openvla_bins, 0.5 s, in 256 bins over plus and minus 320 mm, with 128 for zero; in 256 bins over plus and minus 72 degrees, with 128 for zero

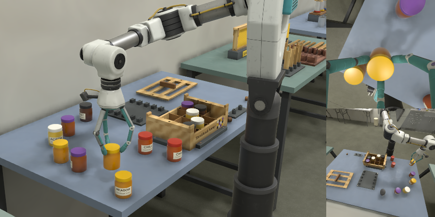R -162 125 1494, -3 93 37, 57 -28 77, 47, tips 0 -30 199, 25 15 199, -26 16 199. Base. Camera 800, 3 -93 -37

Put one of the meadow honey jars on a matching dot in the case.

151 105 149 128 128 128 47 128 128 128 128 128 128 128 128 128 128 128 128
